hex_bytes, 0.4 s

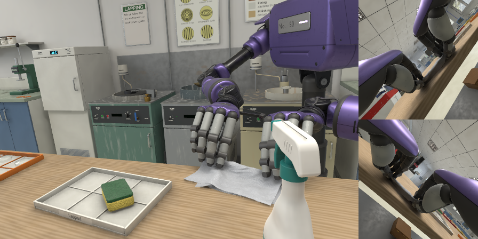R 95 335 727, -34 76 -56, -15 -63 -76, 0, tips 26 70 218, 37 92 221, 7 86 219, -22 88 213, -48 92 191. L 234 337 638, -41 67 -62, 59 71 38, 0, tips 26 -72 217, 37 -94 220, 7 -89 219, -22 -88 213, -49 -92 191. Camera 373, -2 26 97, 100 7 0

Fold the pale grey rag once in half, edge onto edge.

800800800800800800E6A7CC5808C78179D086A7F795D8417FE8D97FE7FF8C37FF800800800800800800E577C7A7B8C381B6618607F56A68398007298048087447FD
